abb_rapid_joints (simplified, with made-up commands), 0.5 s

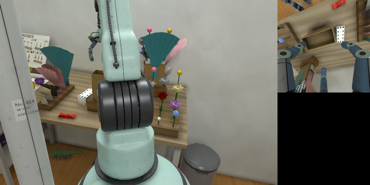R joints 22 27 83 3 63 -20, 500 -199 229, -1 0 -100, 100 -6 -1, 106, tips 0 -61 147, 53 31 147, -52 30 146. Torso joints 273. Base. Camera -376 212 570, 71 -51 -47, -55 -83 7
MoveAbsJ [21.7,26.6,83.4,3.1,63.1,-19.8], v10, fine, tool0;
g_MoveTo 105.6;
Set_thumb [0.0,-60.9,146.8];
Set_index [52.6,30.6,146.9];
Set_middle [-52.4,30.3,146.4];
Set_torso [273.3];
Set_base [0.0,0.0,0.0];

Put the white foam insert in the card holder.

MoveAbsJ [17.5,42.6,64.3,2.7,65.5,-36.5], v300, fine, tool0;
g_MoveTo 106.0;
Set_thumb [0.0,-61.1,146.7];
Set_index [52.9,30.8,146.8];
Set_middle [-52.7,30.5,146.3];
Set_base [0.3,0.0,0.0];
